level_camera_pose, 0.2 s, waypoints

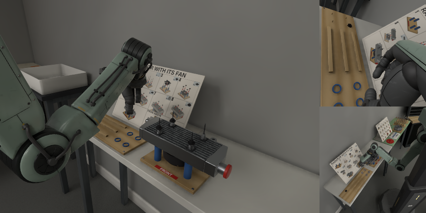R -105 318 692, 0 100 -2, -20 2 98, 13, tips 23 34 129, 23 79 131, 8 52 89, -13 48 79. Base. Camera 445, 1 39 92, 100 -4 0
R474579423500600498480502598013t500500500i500500500m500500500r500500500 B500500500

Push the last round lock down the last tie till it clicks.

R466584433499600500472500596013
